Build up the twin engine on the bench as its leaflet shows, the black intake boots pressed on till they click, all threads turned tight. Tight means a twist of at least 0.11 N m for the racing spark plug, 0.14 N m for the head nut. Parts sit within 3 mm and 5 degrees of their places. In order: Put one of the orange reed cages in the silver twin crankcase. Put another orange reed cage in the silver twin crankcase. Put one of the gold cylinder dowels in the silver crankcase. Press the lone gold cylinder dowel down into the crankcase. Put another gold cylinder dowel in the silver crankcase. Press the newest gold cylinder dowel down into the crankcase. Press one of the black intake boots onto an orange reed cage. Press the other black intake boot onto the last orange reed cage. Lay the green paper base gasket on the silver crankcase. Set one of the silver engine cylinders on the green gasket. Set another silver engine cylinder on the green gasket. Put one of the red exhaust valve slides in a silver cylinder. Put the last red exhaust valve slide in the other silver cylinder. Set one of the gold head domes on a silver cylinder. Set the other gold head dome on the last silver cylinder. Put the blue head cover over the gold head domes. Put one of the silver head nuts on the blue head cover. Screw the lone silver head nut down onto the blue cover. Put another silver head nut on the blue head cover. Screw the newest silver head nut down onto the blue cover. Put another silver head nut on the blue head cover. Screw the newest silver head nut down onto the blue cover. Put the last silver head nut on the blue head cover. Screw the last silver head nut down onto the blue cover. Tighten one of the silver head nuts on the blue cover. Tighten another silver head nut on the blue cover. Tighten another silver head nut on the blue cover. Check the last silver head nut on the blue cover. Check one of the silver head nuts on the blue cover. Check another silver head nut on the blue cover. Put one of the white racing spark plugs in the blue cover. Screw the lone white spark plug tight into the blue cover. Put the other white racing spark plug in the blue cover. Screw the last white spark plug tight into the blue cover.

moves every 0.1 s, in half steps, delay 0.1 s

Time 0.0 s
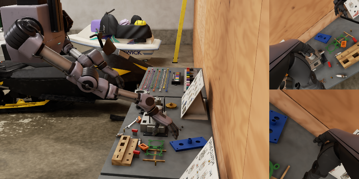C519 R533691612500600500599500484096t515488623i526605624m505606625r484606622l460602603e442604585 L459654700500600500401500516096t515512623i526395624m505394625r484394622l460398603e371584751

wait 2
Lr501511501l500502501
Lr504542494l505524507
Lr505563467l511553495
Lr504551447l512561467
Lr501523457l507539453
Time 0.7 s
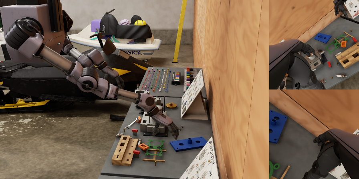C519 R533691612500600500599500484096t515488623i526605624m505606625r484606622l460602603e442604585 L459654700500600500401500516096t515512623i526395624m505394625r488437614l466424610e371584751

Lr500504478l502511465
Lr500501493l499498485
Lr500500495l500499494
R500500498 L498504504500500502500
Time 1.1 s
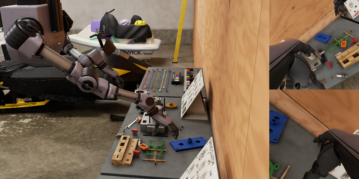C519 R533691612500600500599500484096t515488623i526605624m505606625r484606622l460602603e442604585 L459654700500600500401500516096t515512623i526395624m505394625r489461570l473462563e371584751

R502500496498500500500 L497510508502498504500
R503498492496500498500 L495518518507496508500
R507496485492498497500 L494526527509496513500
R506498479490498497500 L497532540511496517500
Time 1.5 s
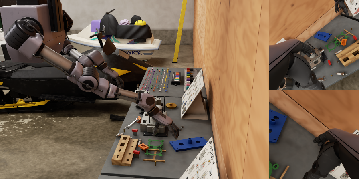C519 R533690611500600499599499484096t515488623i526605624m505606625r484606622l460602603e442604585 L459656702497600502401497515096t515512623i526395624m505394625r489460567l473463560e370586750

R512496473488498495500 L504532546512494519500
R509500459484498495500 L510532547512494521500
R508500453482498495500 L516526547512496521500
R508500445477498494500 L526518546510496521500
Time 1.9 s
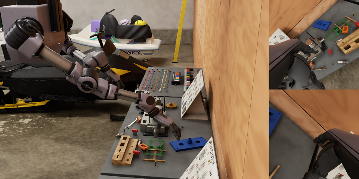C519 R535690605504599489599495486096t515488623i526605624m505606625r484606622l460602603e442605584 L459663712483598509402482510096t515512623i526395624m505394625r489460567l473463560e375588750

R507502435475500494500 L535512543508496521500
R506502423471500494500 L545500539504498522500
R505500411469500494500 L554488528500500520500
R500502400465500495500 L564472523495504518500
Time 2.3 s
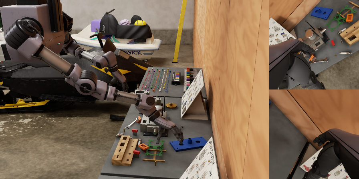C519 R537690590508596472599488488096t515488623i526605624m505606625r484606622l460602603e440607582 L465666721467593513406466507096t515512623i526395624m505394625r489460567l473463560e385594749

R497500388461500495500 L569460513491506517500
R493496378460500497500 L571446507489508513500
R488494369458502497500 L572434498487510511500
R481490359454502498500 L572424494485514507500
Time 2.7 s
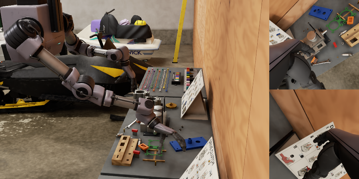C519 R537690566511584448598482492096t515488623i526605624m505606625r484606622l460602603e437611577 L479658724456589510411455513096t515512623i526395624m505394625r489460567l473463560e400598747

R477482351450502498500 L571414489480516504500
R468476342448502500500 L563412489480518502500
R462468338446502500500 L553412488482518499500
R455458337442502502500 L543420489486518499500
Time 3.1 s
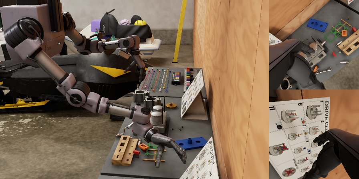C519 R532685533511561421598479498096t515488623i526605624m505606625r484606622l460602603e431617569 L493640722454589503415455529096t515512623i526395624m505394625r489460567l473463560e416597745

R447448334438502505500 L537428491488516497500
R444434340436502507500 L525446492490512497500
R436424344434502507500 L516464495492508499500
R432412351433500509500 L508480499
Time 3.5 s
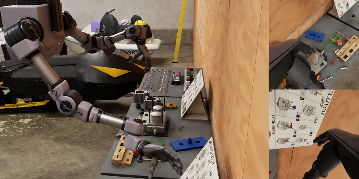C519 R521673498509522403598483505096t515488623i526605624m505606625r484606622l460602603e423622558 L501625720456590500419460542096t515512623i526395624m505394625r489460567l473463560e426594743

R431402361429498511500
R430390375427496514500 L500498500500500500500
R433382391425496514500
R439378410425494516500
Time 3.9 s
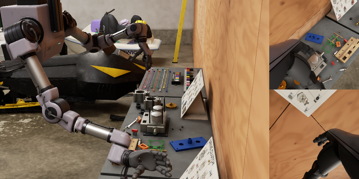C519 R507650468511472405599496513096t515488623i526605624m505606625r484606622l460602603e411625543 L502622720456590499420461545096t515512623i526395624m505394625r489460567l473463560e428594743

R442372428423492518500
R448372448421490520500
R455372467419488522500
R465382491422486524500
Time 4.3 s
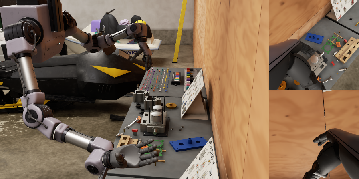C519 R495621453523428435597518515096t515488623i526605624m505606625r484606622l460602603e397623527 L502622719456590499420461545096t515512623i526395624m505394625r489460567l473463560e428594743

R473392508422484526500
R480402526422482526500
R485412541420480528500
R490432555422478528500
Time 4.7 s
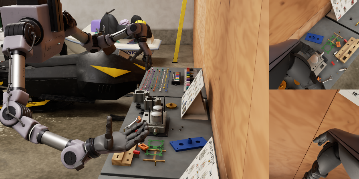C519 R490597456544411487590543509096t515488623i526605624m505606625r484606622l460602603e382614510 L502622720456590499420461545096t515512623i526395624m505394625r489460567l473463560e428594743

R493450565422474530500
R493468571422472532500 L500500500
R492484573426472532500
R490500575428470532500
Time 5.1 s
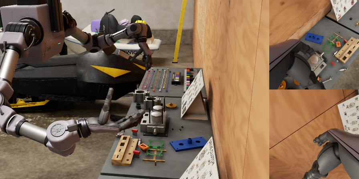C519 R489586472559432543577563493096t515488623i526605624m505606625r484606622l460602603e371598496 L502622719456590499420461545096t515512623i526395624m505394625r489460567l473463560e428594743

R488514573428468532500
R483526569430466531500
R477536562432466531500
R472542554436466531500
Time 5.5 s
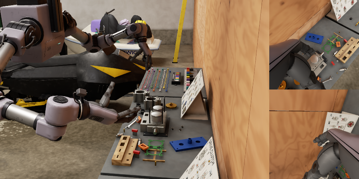C519 R486591489555480581565571473096t515488623i526605624m505606625r484606622l460602603e367578486 L502622719456590499420461545096t515512623i526395624m505394625r489460567l473463560e428594743

R468546549438464531500
R465548541442464531500
R462548531446466528500
R462544523450466526500
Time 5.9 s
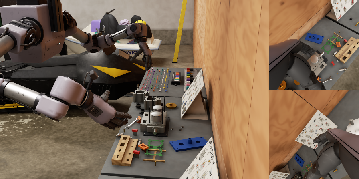C519 R479603500532530590558569457096t515488623i526605624m505606625r484606622l460602603e370556481 L502622720456590499420461545096t515512623i526395624m505394625r489460567l473463560e428594743

R461542517454466526500
R461538511456468523500
R462534507458468521500
R466530503463470521500
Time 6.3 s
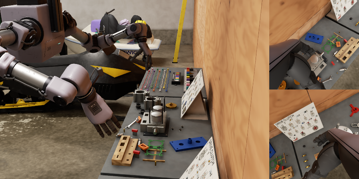C519 R469613503503563578557563447096t515488623i526605624m505606625r484606622l460602603e377541481 L502622719456590499420461545096t515512623i526395624m505394625r489460567l473463560e428594743

R470526498469474518500
R472520498473476516500
R476516498475478514500
R482512495479482512500
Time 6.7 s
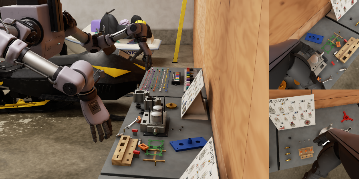C519 R461620503479578559560557445096t515488623i526605624m505606625r484606622l460602603e385531482 L502622720456590499420461545096t515512623i526395624m505394625r489460567l473463560e428594743

R486510497485484509500
R488508497488488507500
R494504498492492505500
R496502498
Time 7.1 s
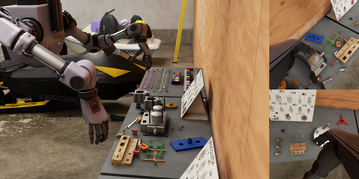C519 R458622502468583545563555445096t515488623i526605624m505606625r484606622l460602603e390525484 L502622719456590499420461545096t515512623i526395624m505394625r489460567l473463560e428594743

hold
hold
hold
R500502500 L500502500
R500512500e502510500 L500512500e500512500
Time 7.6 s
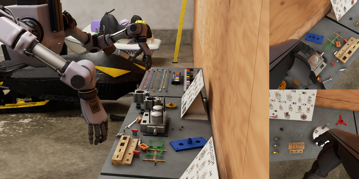C519 R457623501466583544563555445096t515488623i526605624m505606625r484606622l460602603e390525484 L502622719456590499420461545096t515512623i526395624m505394625r489460567l473463560e428594743

R500528500e502526500 L500528500e500528500
R500540500e502538500 L500540500e500540500
R500538500e500540500 L500540500e500540502
R500528500e498534500 L500530500e500532502
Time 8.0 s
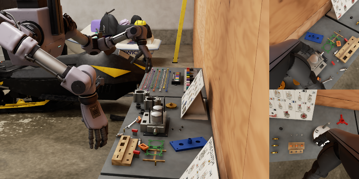C519 R457629501466583544563555445096t515488623i526605624m505606625r484606622l460602603e391532484 L502629720456590499420461545096t515512623i526395624m505394625r489460567l473463560e428601743

R500514500e498518500 Le500516502
Re498506500 L500502500
hold
hold
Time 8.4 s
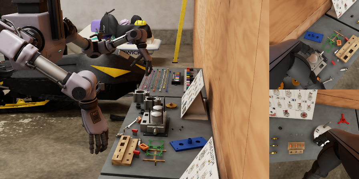C519 R457632501466583544563555445096t515488623i526605624m505606625r484606622l460602603e390534484 L502632719456590499420461545096t515512623i526395624m505394625r489460567l473463560e428603743

hold
B501504500
B502511500
B503519500
B504527500
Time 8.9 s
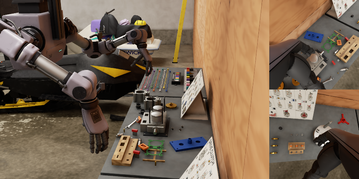C519 R458632503466583544563555445096t515488623i526605624m505606625r484606622l460602603e391534486 L503632721456590499420461545096t515512623i526395624m505394625r489460567l473463560e429603745

B506534500
B507541499
B508547499
B509554500
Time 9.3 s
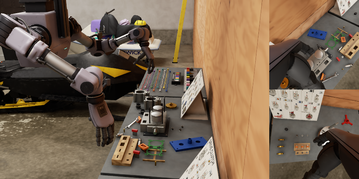C519 R462632516466583544563555445096t515488623i526605624m505606625r484606622l460602603e395534499 L508632734456590499420461545096t515512623i526395624m505394625r489460567l473463560e433603758

B509558500
B510561499
B511564499
B512568500
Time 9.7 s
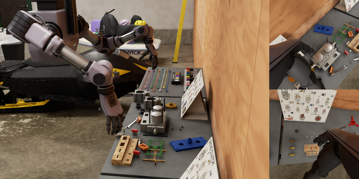C519 R470632540466583544563555445096t515488623i526605624m505606625r484606622l460602603e403534523 L515632758456590499420461545096t515512623i526395624m505394625r489460567l473463560e441603781

B512571500
B512573499
R500500500 B512573499
B512571499
